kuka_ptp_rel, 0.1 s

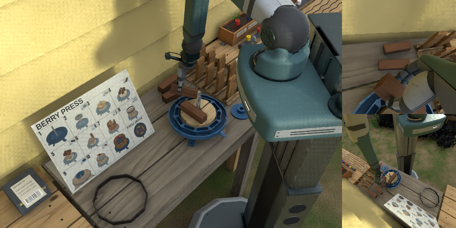R joints 66 74 100 -7 37, 268 -392 134, 21 41 -89, -13 -89 -45, 30, tips 15 24 124, 21 68 125, 4 69 126. Torso joints 986. Base. Camera 401 710 1153, -6 -68 -73, -100 9 -1

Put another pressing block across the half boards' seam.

PTP_REL {A1 2.38, A2 0.06, A3 0.96, A4 1.47, A5 4.67}
GRIP(15.2)
